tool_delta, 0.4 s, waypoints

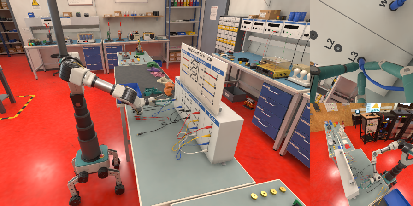R 133 713 1371, 97 3 22, -3 100 0, 11, tips 0 -12 200, 11 6 200, -10 6 200. Base. Camera 1619, -1 48 88, 100 1 0

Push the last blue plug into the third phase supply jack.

R501498504498500500489t500506500i495496500m506496500 B500500500
